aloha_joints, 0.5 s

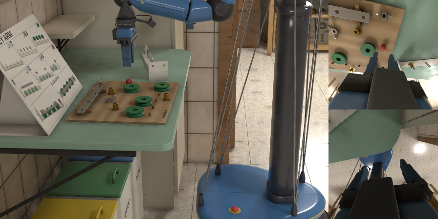R joints -11 -24 134 0 -110 14, 272 -177 131, 0 0 -100, -4 -100 0, 94. L joints 8 7 98 1 -105 -12, 470 270 96, -1 -1 -100, -6 -100 1, 32. Torso joints 805. Base. Camera 176 1997 597, 9 -93 -36, -100 -9 -2
[0.145, 0.116, 1.718, 0.011, -1.841, -0.206, 0.34, -0.198, -0.426, 2.336, 0.002, -1.912, 0.238, 1.00, 0.805, 0.000, 0.000, 0.000]

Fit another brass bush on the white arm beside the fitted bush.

[0.318, 0.299, 1.374, -0.004, -1.676, -0.565, 0.34, -0.195, -0.428, 2.337, 0.002, -1.911, 0.235, 1.00, 0.805, 0.000, 0.000, 0.000]
